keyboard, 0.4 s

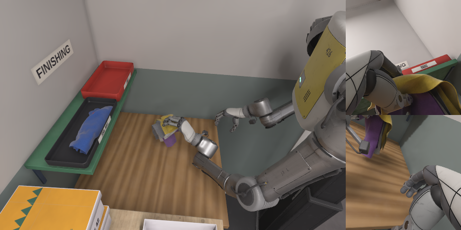R 316 763 774, -16 99 0, -84 -14 53, 69, tips 12 8 134, 25 94 135, 7 94 136, -11 94 132. L 0 673 702, -87 23 44, 25 97 -2, 7, tips 16 -37 135, 25 -60 136, 7 -59 135, -11 -55 132. Base. Camera 885, 3 66 75, 100 -4 0

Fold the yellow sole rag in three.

R> d2 w2 e2 l1 L> a3 f12 w37 e1 l1 x7
